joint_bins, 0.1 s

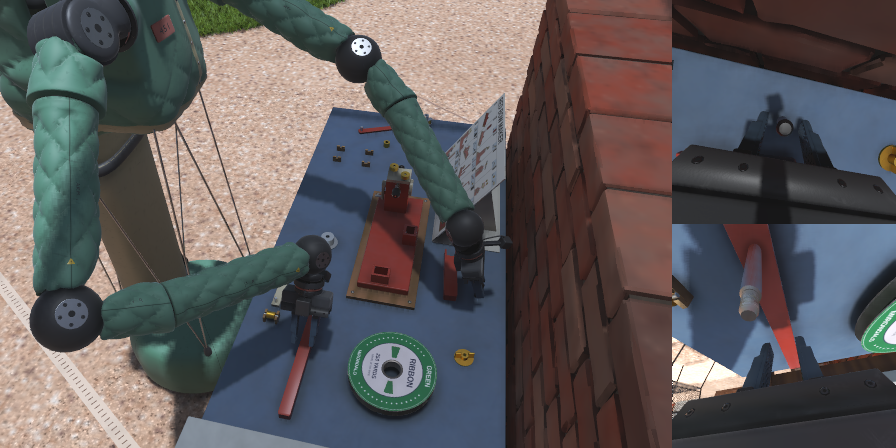R joints 25 57 -57 112 31 -101 139, 572 -444 59, 0 -50 -87, 100 0 0, 31. L joints 73 -9 -118 38 79 -49 59, 973 -178 39, 35 0 -94, -1 -100 0, 42. Torso joints 863. Base. Camera 800 -1126 1131, -15 70 -70, 98 22 0

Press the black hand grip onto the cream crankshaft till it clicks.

128 128 128 128 128 128 128 73 128 128 128 128 128 127 128 6 128 128 128 128
